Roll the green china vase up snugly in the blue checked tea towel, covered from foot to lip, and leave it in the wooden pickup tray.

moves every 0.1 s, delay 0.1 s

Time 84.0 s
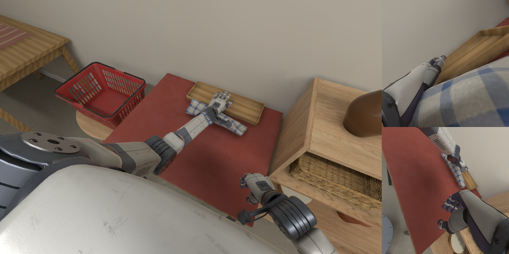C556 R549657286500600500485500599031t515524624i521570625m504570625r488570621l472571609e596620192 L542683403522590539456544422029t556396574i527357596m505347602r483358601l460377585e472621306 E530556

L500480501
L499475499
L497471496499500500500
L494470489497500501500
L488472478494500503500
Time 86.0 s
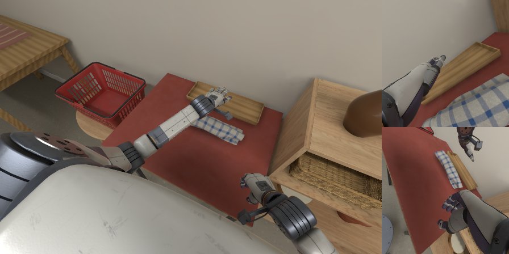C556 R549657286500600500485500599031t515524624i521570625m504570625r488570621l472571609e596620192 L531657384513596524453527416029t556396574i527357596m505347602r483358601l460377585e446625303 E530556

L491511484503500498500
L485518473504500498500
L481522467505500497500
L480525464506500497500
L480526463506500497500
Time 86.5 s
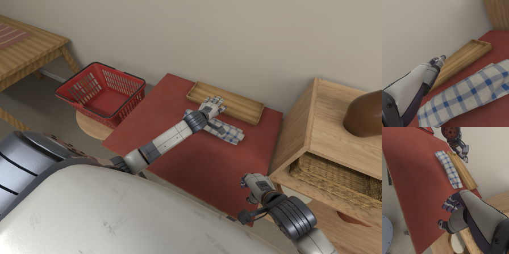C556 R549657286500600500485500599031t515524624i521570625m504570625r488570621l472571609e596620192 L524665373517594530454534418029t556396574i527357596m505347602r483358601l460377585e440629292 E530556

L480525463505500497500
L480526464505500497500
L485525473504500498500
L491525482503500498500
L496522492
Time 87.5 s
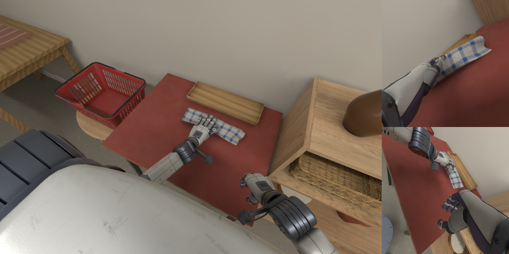C556 R549657286500600500485500599031t515524624i521570625m504570625r488570621l472571609e596620193 L519683362523588541456547423030t556396574i526355595m505347602r482353595l460377585e438634266 E530556

L525506544i500502502r500501500e524496547
L524504543i500501501r500501500l500502501
L521503540r501501499
L518501535r500499496
L513500526i500500499r500498495
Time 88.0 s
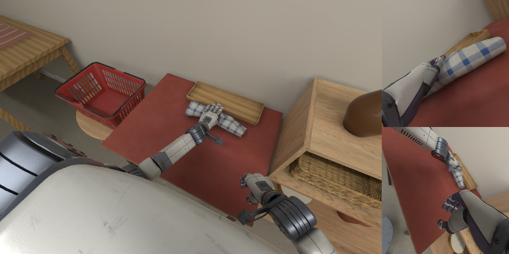C556 R549657286500600500485500599031t515524624i521570625m504570625r488570621l472571609e596620192 L531683384522589540456546423029t556395573i526357597m505347602r482354597l460378585e453631289 E530556

L508501517t499501502l500500501
L503499508r500501502
L501496503r500502504
L499487502
L500479502
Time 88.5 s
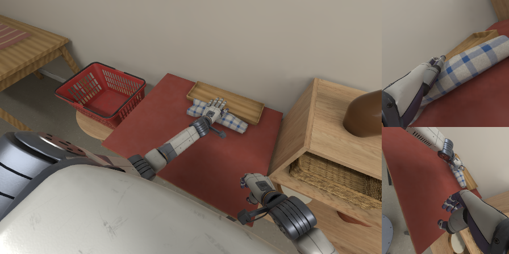C556 R549657286500600500485500599031t515524624i521570625m504570625r488570621l472571609e596620192 L533680388522589539456545422029t555396575i526357597m505347602r482355597l460378586e455630294 E530556

L499472501l500500499
L499468499498500501500
L498463497493500504500t500500499
L497462495489500506500l500499500
L496467494489500506500e487488524
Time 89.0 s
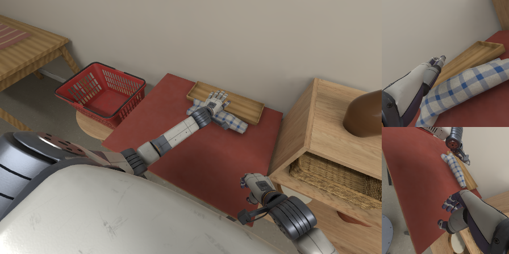C556 R549657286500600500485500599031t515524624i521570625m504570625r488570621l472571609e596620192 L532664387518593532455536419029t555396574i526357596m505347602r482355597l460377585e447626301 E530556

L497477494491500505500
L498487496
hold
L500500500t500499500
hold
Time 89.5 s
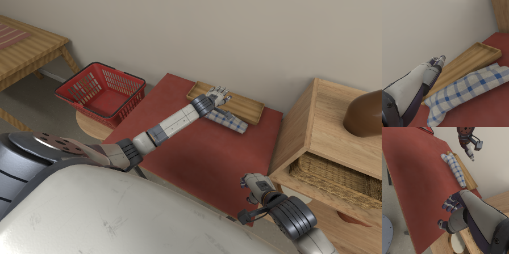C556 R549657286500600500485500599031t515524624i521570625m504570625r488570621l472571609e596620192 L531657385513596524453528416029t555396574i526357596m505347602r482355597l460377585e445624305 E530556

hold
hold
Lt501501500l500499499
Lt511508505i499504506m500502503r500500501
Lt523531519i498512513m499513511r501506506l501501501
Lt514560537i496527522m499527518r503515514l504506507
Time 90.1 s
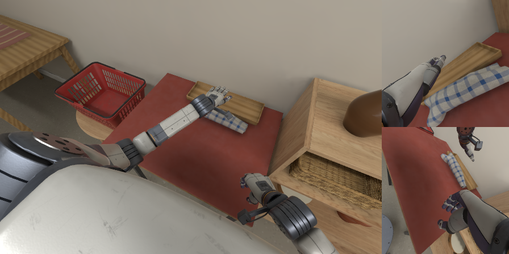C556 R549657286500600500485500599031t515524624i521570625m504570625r488570621l472571609e596620192 L531657385513596524453528416030t559398575i526357598m505347603r482355597l460376584e445624305 E530556

Lt481582544i496527519m499537517r504527519l507512512
Lt444584529m500529511r503525515l509512512
Lt449555512i498513506m500519505r502517509l508513510
Lt470529499r501512504
Li500505502m500503500
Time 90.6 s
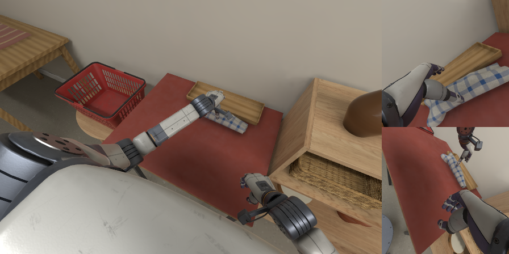C556 R549657286500600500485500599031t515524624i521570625m504570625r488570621l472571609e596620192 L531657385513596524453528416096t529502626i521389622m504390625r487386619l470391599e445624305 E530556

Lt493504499l501502501
L500501500t494495501i500508502m500505500r500506500l501503502
L501507501t496495501i500508501r500506500
L501515502t499494501m500505500r500506500
L502524504t500499501i500499500m500501500l500503502
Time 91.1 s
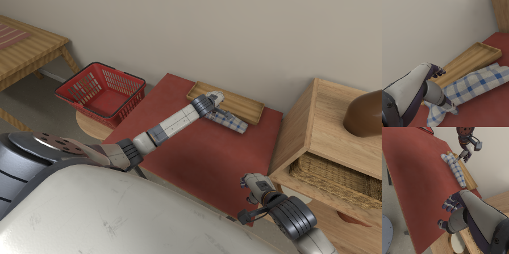C556 R549657286500600500485500599031t515524624i521570625m504570625r488570621l472571609e596620192 L531659386514596524453528416092t515507624i521402626m504398625r487398621l472398603e446624305 E530556

L503529505t500487502i500505501m500503500
L504529506t500499500i500501500l500501500
L503524505t500490502i500507501m500504501l500501501
L502518505t500506499i500498500m500501500
L501511503t500505498i500497499
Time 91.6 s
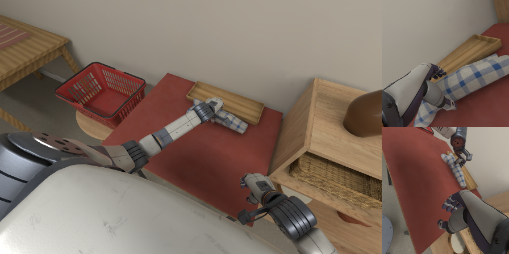C556 R549657286500600500485500599031t515524624i521570625m504570625r488570621l472571609e596620192 L533672388513596524453528416079t515498627i521406626m504402626r487401621l472402605e451625304 E530556

L501505501t500506498i500496499
hold
hold
Lt500499500i500501500m500501500r500502500l500498499
Lt500496500i500505500m500505500r500506500l500501501
Lt500496500r500506500
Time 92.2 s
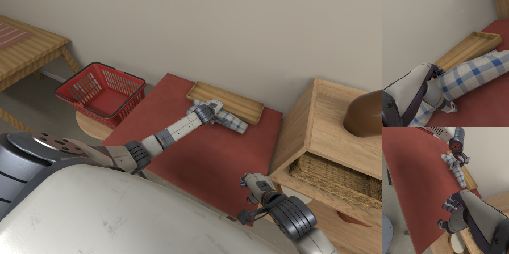C556 R549657286500600500485500599031t515524624i521570625m504570625r488570621l472571609e596620192 L533674388514596524453528416086t515504625i521403625m504403625r487402621l472400605e451625304 E530556

Lt500496500i500505500m500505500r500506500l500503502
Lt500496500i500505500m500505500r500506500l500505502
Lt500496500i500505500m500505500r500506500
Lt500496500i500505500m500505500r500506500l500502501
Lt500496500i500505500m500505500r500506500l500510502
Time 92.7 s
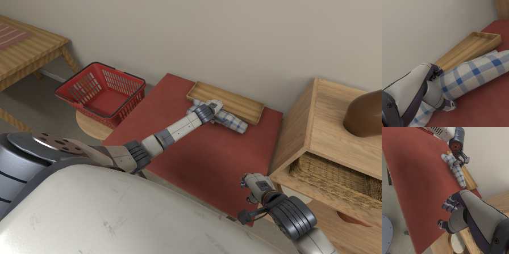C556 R549657286500600500485500599031t515524624i521570625m504570625r488570621l472571609e596620192 L533674388514596524453528416070t515497625i521412625m504411625r487412621l472407608e451625304 E530556

Lt500496500i500505500m500505500r500505500l500509501
Lt500496500i500505500m500505500r500505500
Lt500496500i500505500m500505500r500505500l500504500
Lt500496500i500505500m500505500r500505500l500506500
Lt500496500i500505500m500505500r500505500l500506500
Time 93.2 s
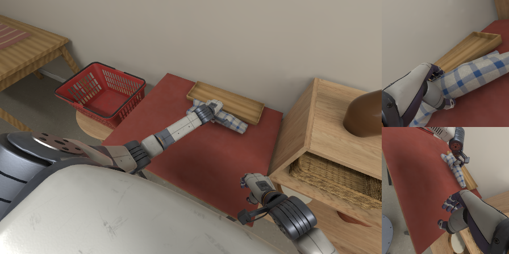C556 R549657286500600500485500599031t515524624i521570625m504570625r488570621l472571609e596620192 L533674389514596524453528416058t515492625i521419625m504419625r487420621l472419609e451625304 E530556

Li500505500m500505500r500505500l500505500
Lt499500500i500505500m500505500r500505500l500506500
Li500505500m500506500r500505500l501506500
Lt500499500i500505500m500506500r500505500l501506500
Lt500499500i500506500m500506500r500505500l500505500
